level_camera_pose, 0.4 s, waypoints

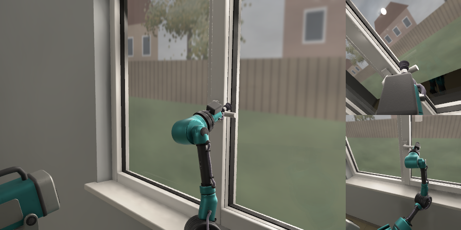R 174 116 1114, 73 -34 59, 68 40 -61, 40. Camera 1661, 0 13 99, 100 -1 0
R543529529573466559568540439040

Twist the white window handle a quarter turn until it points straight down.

R550530533573465559568540439040
